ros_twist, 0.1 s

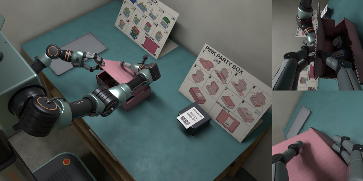R 636 45 100, 4 82 -57, 62 -47 -63, 69, tips 0 -43 146, 12 42 147, -12 43 147. L 483 71 204, 67 -68 -29, -42 -2 -91, 0, tips 0 7 144, 12 -9 147, -12 -7 146. Base. Camera -4 -785 1231, 40 47 -79, 77 -64 0

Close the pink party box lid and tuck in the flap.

right_twist: {linear: {x: 0.000, y: 0.000, z: 0.000}, angular: {x: 0.00, y: 0.00, z: 0.00}}
right_gripper: {position: 0.069}
right_thumb: {thumb_x: 0.000, thumb_y: 0.000, thumb_z: 0.000}
right_index: {index_x: 0.000, index_y: 0.000, index_z: 0.000}
right_middle: {middle_x: 0.000, middle_y: 0.000, middle_z: 0.000}
left_twist: {linear: {x: -0.004, y: 0.001, z: -0.066}, angular: {x: 0.00, y: -0.91, z: 0.10}}
left_gripper: {position: 0.000}
left_thumb: {thumb_x: 0.000, thumb_y: 0.000, thumb_z: 0.000}
left_index: {index_x: 0.000, index_y: 0.015, index_z: -0.007}
left_middle: {middle_x: 0.000, middle_y: 0.000, middle_z: 0.000}
cmd_vel: {linear: {x: 0.000, y: 0.000}, angular: {z: 0.00}}
